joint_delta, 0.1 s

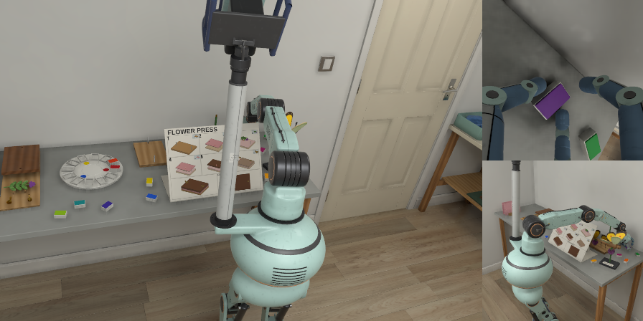R joints 2 75 41 -4 26 66, 814 -37 26, 54 -5 -84, 33 -90 27, 45, tips 0 -30 146, 26 15 147, -26 15 146. Torso joints 309. Base. Camera -1130 420 1113, 82 -19 -54, -15 -98 12

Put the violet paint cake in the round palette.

R500499501500499500493t500506500i495497500m505497500 B500500500
